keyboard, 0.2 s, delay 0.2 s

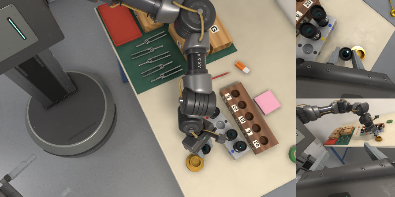R -250 715 33, 60 28 75, 76 12 -64, 110. L 204 964 131, 37 87 -33, -66 0 -75, 37. Camera 1014, 0 95 32, 100 0 0

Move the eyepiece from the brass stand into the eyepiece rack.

L> r16 x10
